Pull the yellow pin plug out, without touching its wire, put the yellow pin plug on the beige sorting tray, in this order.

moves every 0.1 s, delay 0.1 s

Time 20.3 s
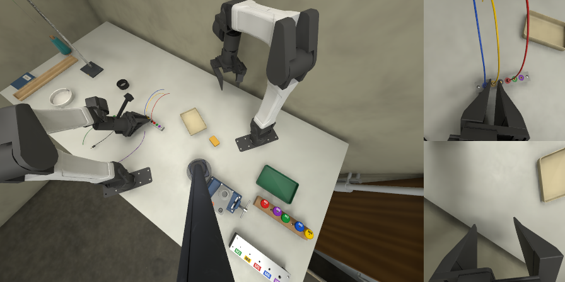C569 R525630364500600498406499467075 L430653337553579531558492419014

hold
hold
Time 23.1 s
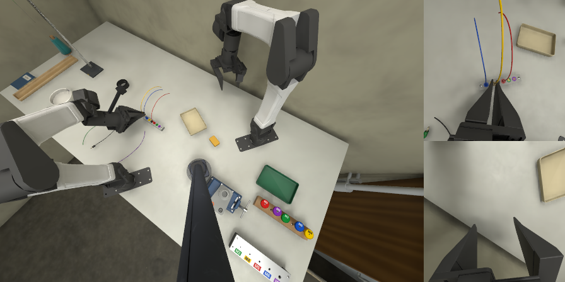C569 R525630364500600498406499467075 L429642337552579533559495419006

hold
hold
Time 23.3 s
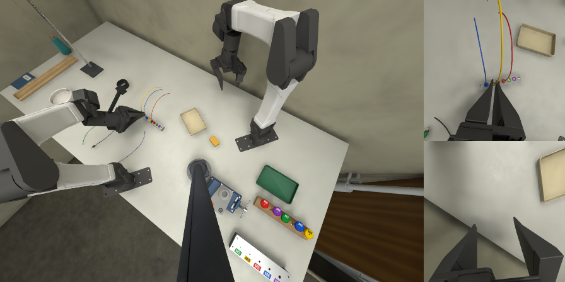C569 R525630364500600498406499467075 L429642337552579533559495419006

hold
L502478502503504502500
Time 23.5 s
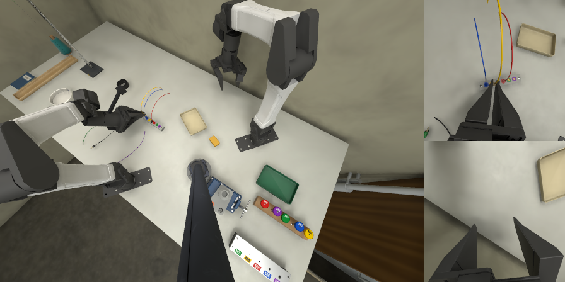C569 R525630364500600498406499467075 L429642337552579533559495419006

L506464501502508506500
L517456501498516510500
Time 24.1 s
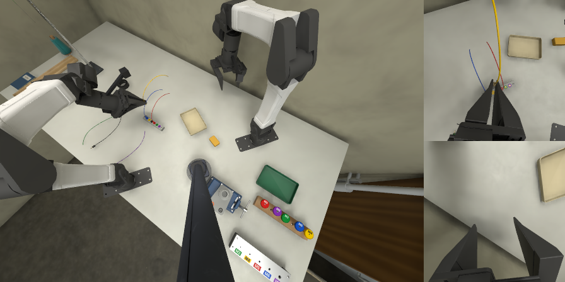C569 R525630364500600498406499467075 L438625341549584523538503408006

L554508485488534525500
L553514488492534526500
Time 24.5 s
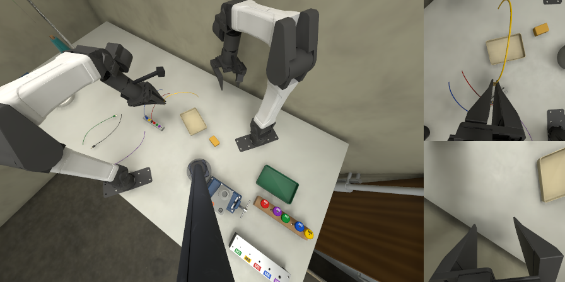C569 R525630364500600498406499467075 L458625339535594501504500400006

L543534497503534526500
L538540501506534525500
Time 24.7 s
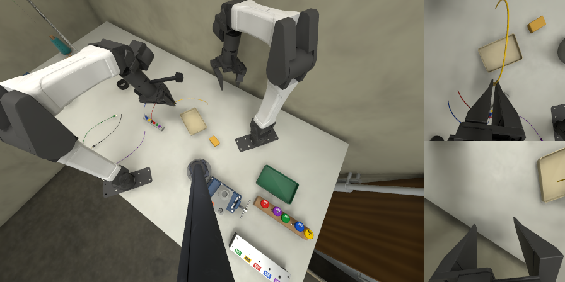C569 R525630364500600498406499467075 L466628338524597496487499401006

L532545503509534524500
L522547502509532522500
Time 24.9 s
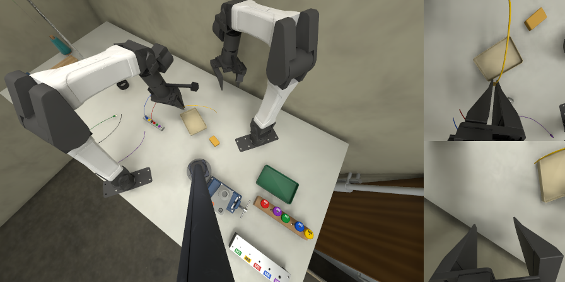C569 R525630364500600498406499467075 L473633338514599495471499404006

L512546501509528519500
L504538502508521515500
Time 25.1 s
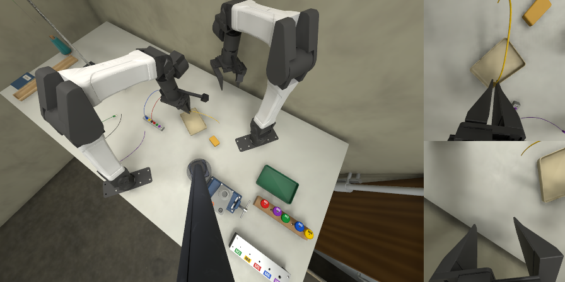C569 R525630364500600498406499467075 L478640336503600497457498410006

L501530505508515511500
hold
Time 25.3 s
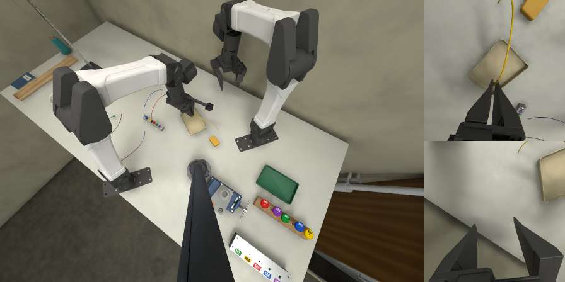C569 R525630364500600498406499467075 L479645336497600500448498414006

hold
L497513503
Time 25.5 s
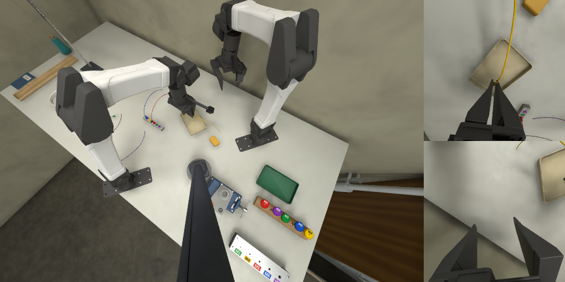C569 R525630364500600498406499467075 L479646337495600503446500416006

hold
hold
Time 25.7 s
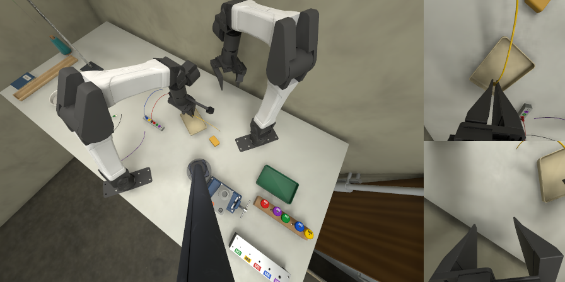C569 R525630364500600498406499467075 L479647338493600505445501417006

hold
L495515499
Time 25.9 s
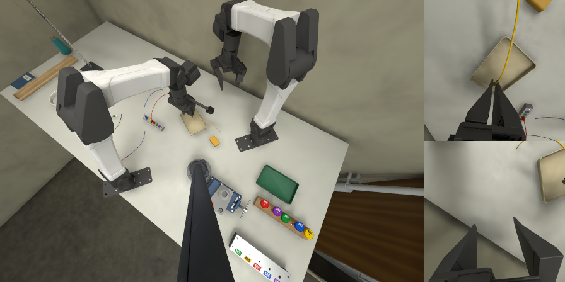C569 R525630364500600498406499467075 L479647338493600506445501417006

L492519499499501502500
L491524499
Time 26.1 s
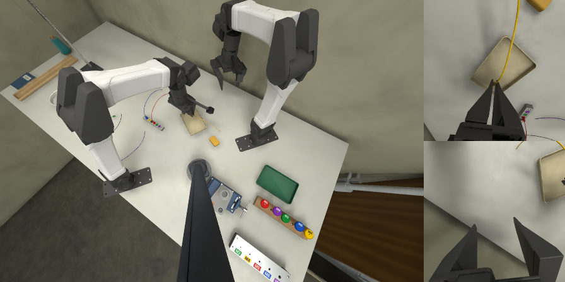C569 R525630364500600498406499467075 L479647338493600506445501417006

L492525498
L495523500500501501500
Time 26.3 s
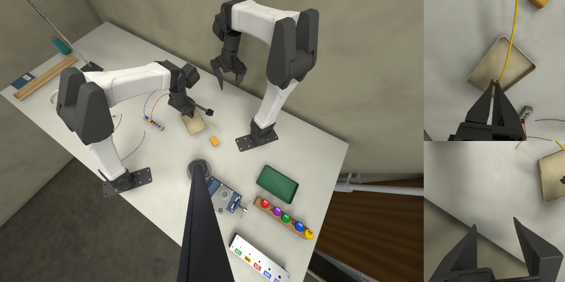C569 R525630364500600498406499467075 L478650337493600505445500417006

L497521502
L498518503
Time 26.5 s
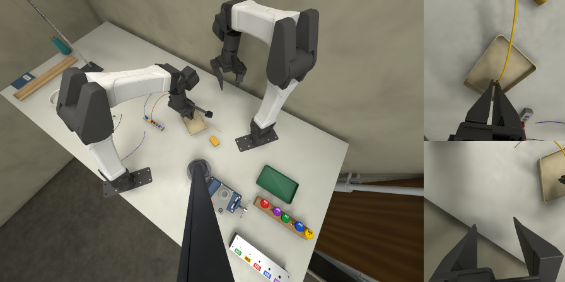C569 R525630364500600498406499467075 L477652337493600505444500417006

hold
hold
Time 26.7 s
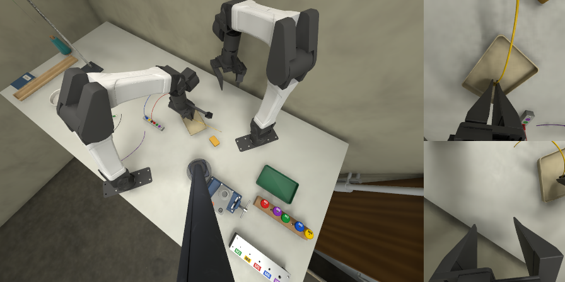C569 R525630364500600498406499467075 L477654337493600505444501417006

hold
L497510501499500501528
hold
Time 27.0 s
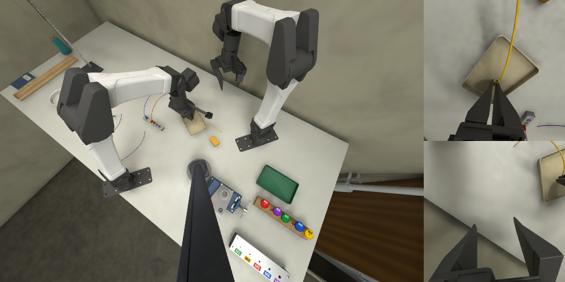C569 R525630364500600498406499467075 L477654337493600505444501417006

hold
L496510500
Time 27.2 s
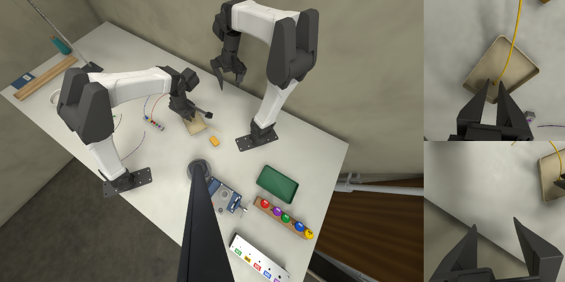C569 R525630364500600498406499467075 L478654337493600506444501417032

L497498500499501500500
L500475501500501497500
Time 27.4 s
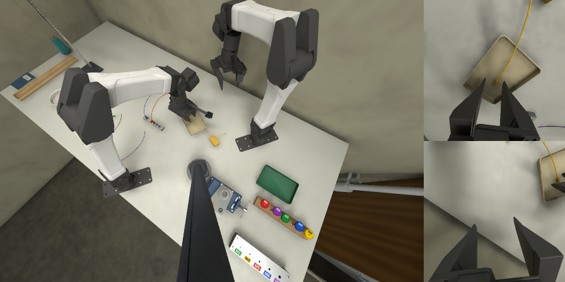C569 R525630364500600498406499467075 L478654337494600506444501417034

L501454500500501495500
L502433499500501493500
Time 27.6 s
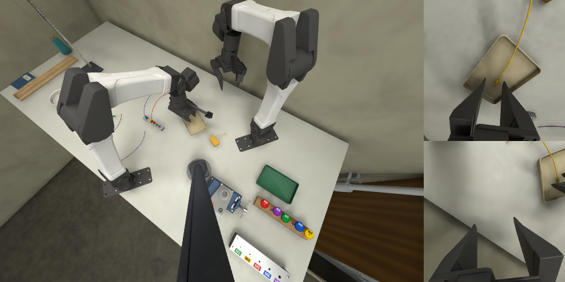C569 R525630364500600498406499467075 L477654337494600506444501417034

L502422500500501492500
L500424497499501493500
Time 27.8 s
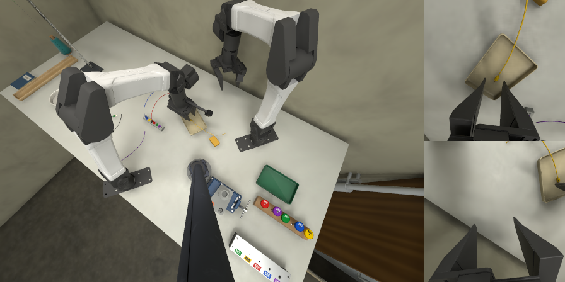C569 R525630364500600498406499467075 L478649338495600505444501417034

L497441492497501495500
L494465488
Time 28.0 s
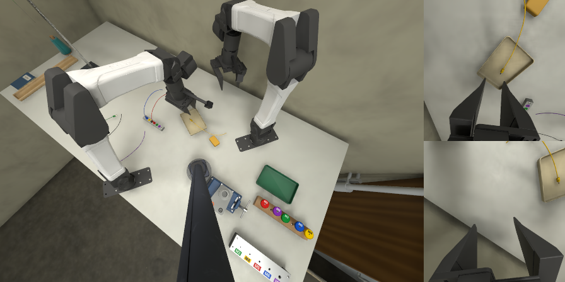C569 R525630364500600498406499467075 L479640339499600507445505417034

hold
hold
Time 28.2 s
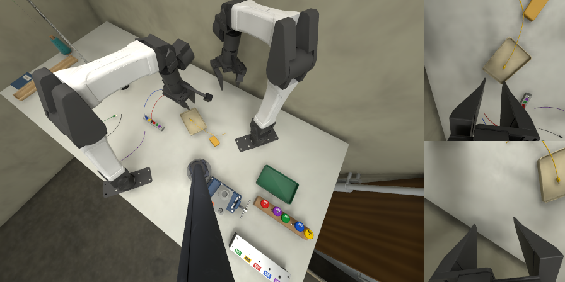C569 R525630364500600498406499467075 L479630340502600508445507417034

hold
hold
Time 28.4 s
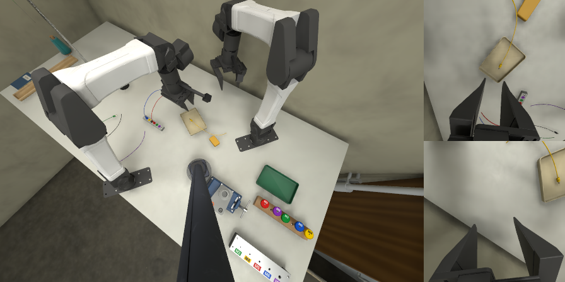C569 R525630364500600498406499467075 L478630338501600504444504417034

hold
hold
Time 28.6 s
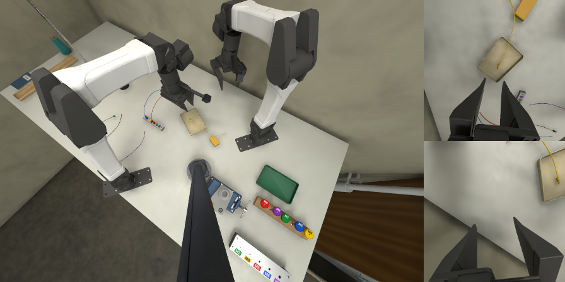C569 R525630364500600498406499467075 L478630337500600503444503417034

hold
hold
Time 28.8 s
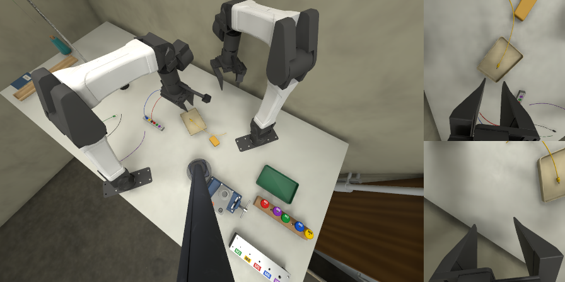C569 R525630364500600498406499467075 L478630337500600503444503417034

hold
hold
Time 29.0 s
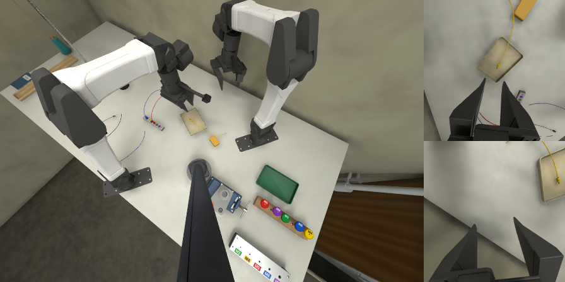C569 R525630364500600498406499467075 L478630337500600503444503417034

hold
hold
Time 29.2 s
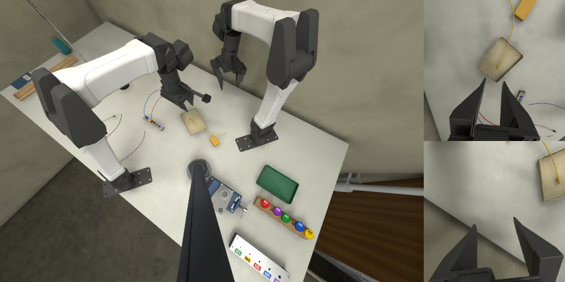C569 R525630364500600498406499467075 L478630337500600503444503417034

done
